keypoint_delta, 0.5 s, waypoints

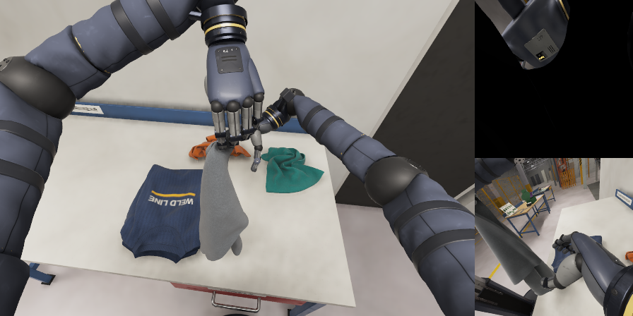R 0 438 368, -23 57 -79, -97 -4 25, 74, tips 15 2 124, 21 91 125, 4 91 125, -13 92 122, -28 93 108. L -21 250 270, 1 100 -5, -17 5 99, 0, tips 22 -44 122, 21 -61 127, 4 -52 124, -12 -50 122, -27 -53 110. Base. Head 6 49. Camera 1604, 0 75 66, 100 0 0

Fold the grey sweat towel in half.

R466508475510500510542502482t500511500i500494500m500496500r500494500l501493501 L500500500500499500500499500t495486494i498516494m500502499r500500500l500500500 B500500500 E500500
